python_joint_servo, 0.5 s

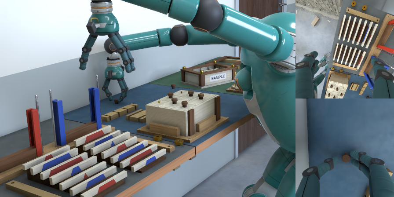R joints 96 61 -69 50 90 -85 -145, 646 -391 26, 0 1 -100, -91 41 0, 29, tips 0 -24 145, 12 22 146, -12 23 146. L joints 135 61 -91 39 -75 110 -16, 620 364 328, -1 0 -100, 91 -41 -1, 126, tips 0 75 145, 12 -74 147, -12 -74 147. Torso joints 393. Base. Camera 517 1694 598, -1 -96 -27, -100 2 -5
right.servo_j([1.672, 1.059, -1.198, 0.873, 1.576, -1.478, -2.535])
right.gripper.move(0.029)
right.move_thumb(0.000, -0.024, 0.145)
right.move_index(0.012, 0.022, 0.146)
right.move_middle(-0.012, 0.023, 0.146)
left.servo_j([2.364, 1.069, -1.584, 0.689, -1.306, 1.912, -0.282])
left.gripper.move(0.126)
left.move_thumb(0.000, 0.075, 0.145)
left.move_index(0.012, -0.074, 0.147)
left.move_middle(-0.012, -0.074, 0.147)
torso.move(0.393)
base.move(0.000, 0.000, 0.000)

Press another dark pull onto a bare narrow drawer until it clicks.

right.servo_j([1.667, 1.058, -1.197, 0.873, 1.575, -1.472, -2.536])
right.gripper.move(0.014)
right.move_thumb(0.000, -0.016, 0.145)
right.move_index(0.012, 0.012, 0.147)
right.move_middle(-0.012, 0.016, 0.146)
